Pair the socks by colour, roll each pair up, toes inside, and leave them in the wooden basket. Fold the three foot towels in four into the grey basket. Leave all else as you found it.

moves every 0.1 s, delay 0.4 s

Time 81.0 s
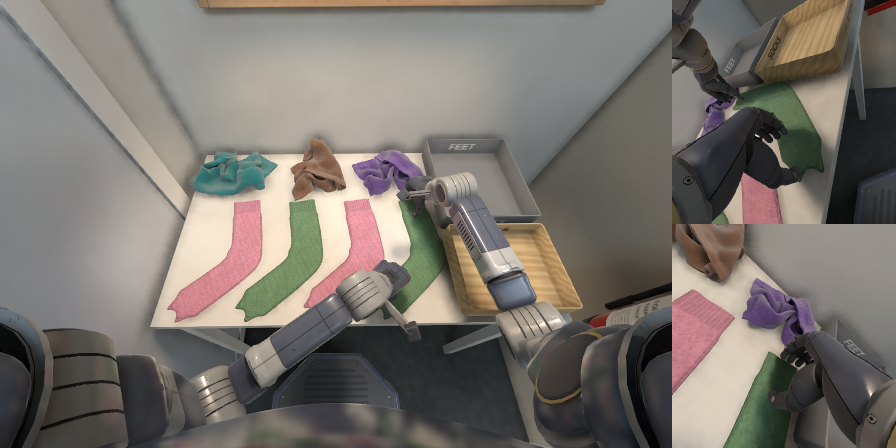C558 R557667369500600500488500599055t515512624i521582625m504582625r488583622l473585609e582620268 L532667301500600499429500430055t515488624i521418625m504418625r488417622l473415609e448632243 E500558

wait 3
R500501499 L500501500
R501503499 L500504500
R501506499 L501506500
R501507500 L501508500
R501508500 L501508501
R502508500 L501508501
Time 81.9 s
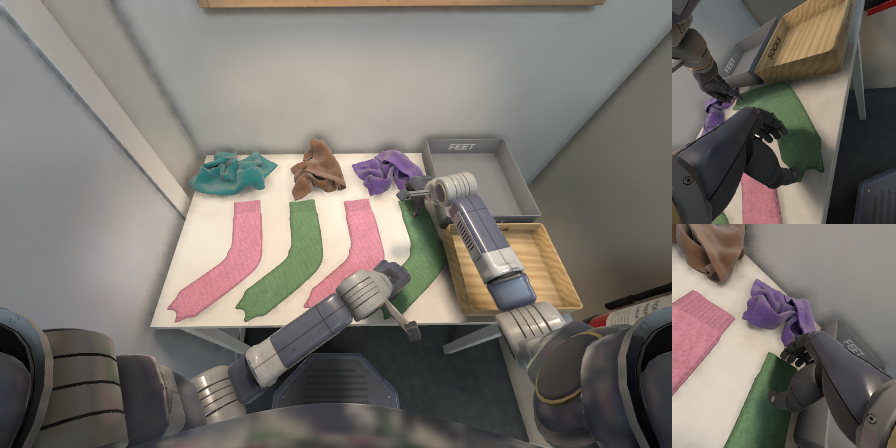C558 R556667369500600500488500599055t515512624i521582625m504582625r488583622l473585609e582621268 L533667301500600499429500430055t515488624i521418625m504418625r488417622l473415609e448632243 E500558

R501506500 L501507501
R500504500 L500504500
R500502500 L499502499
L499501499
hold
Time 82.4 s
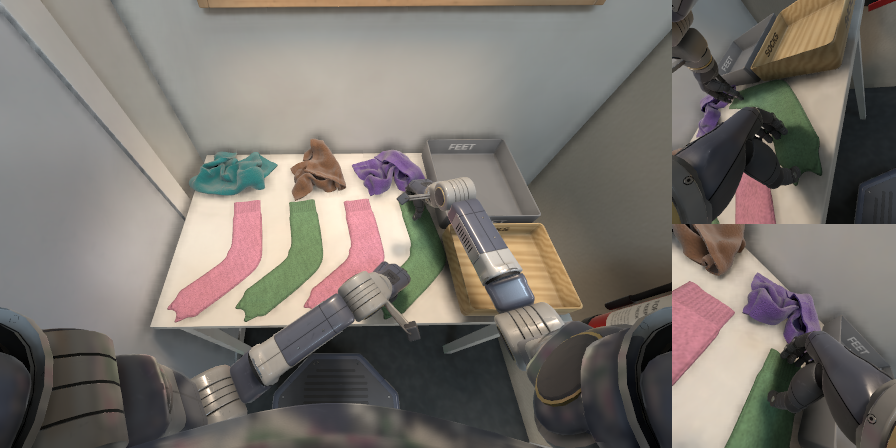C558 R557671370500600500488500599055t515512624i521582625m504582625r488583622l473585609e581621268 L533671302500600499429499430055t515488624i521418625m504418625r488417622l473415609e449632243 E500558

hold
R499501499 L499501499
R499502499 L499503499
R499502499
hold
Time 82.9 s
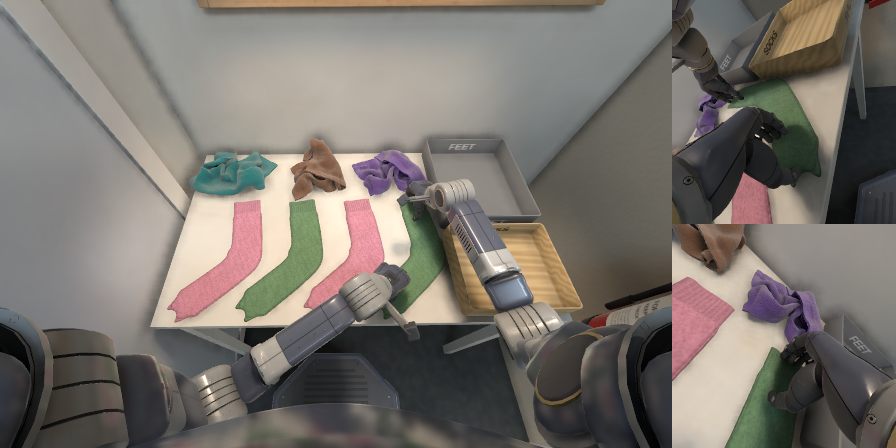C558 R558672370500600500488500599055t515512624i521582625m504582625r488583622l473585609e581621268 L534673302500600499429500430055t515488624i521418625m504418625r488417622l473415609e449632243 E500558

Lm500500501
hold
Rt500505500i500496500m500496500r500496500l500496500 Lt500495500i500504500m500504500r500504500l500504500
Rt500506500i500495500r500495500l500495500 Li500505500m500505500r500505500l500505500
Ri500495500m500496500r500495500l500496500 Lt500495500i500505500m500505500r500505500l500504500
Rt500504500i500495500m500496500r500495500l500496500 Lt500496500i500505500m500505500r500505500l500504500
Rt500504500i500495500m500496500r500495500l500495500 Lt500496500i500505500m500505500r500505500l500505500
